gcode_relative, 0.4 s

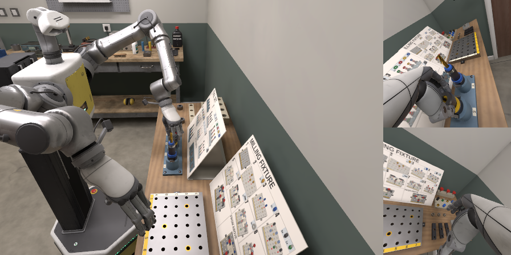R 412 -618 294, 0 0 -100, 81 -59 0, 104, tips 9 -10 133, 25 112 135, 7 113 135, -11 113 131. L 512 -93 124, 0 0 -100, -52 85 1, 31, tips 15 -28 133, 25 -72 135, 5 -78 136, -11 -69 131. Base. Camera 524 -953 735, 8 83 -55, 100 -10 0

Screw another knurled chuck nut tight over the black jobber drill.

T1 G91 G1 X0.3 Y0.0 Z-0.1
T2 G91 G1 X-2.0 Y-1.3 Z0.4 A0.0 B0.2 C0.6 S15.5
T2 M100 (thumb) 0.0 0.0 0.9
T2 M100 (ring) -1.3 -1.1 0.3
